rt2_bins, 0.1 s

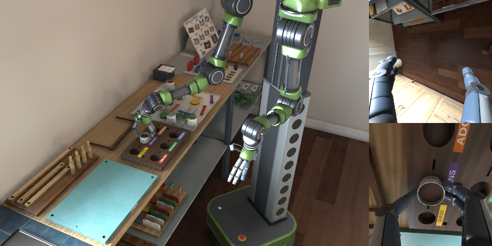R 590 -244 59, -1 0 -100, -78 63 1, 46, tips 0 -32 145, 12 31 146, -12 31 147. L 386 358 166, 50 24 -83, -69 -46 -55, 126, tips 0 75 145, 12 -74 147, -12 -74 147. Base. Camera 1135 1395 1305, -36 -75 -56, -90 43 0

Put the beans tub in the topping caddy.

0 128 128 128 128 128 128 155 128 126 128 128 129 128 128 129 128 128 128 128 128 128 128 0 128 128 128 128 128 128 128 128 128 128 128 128
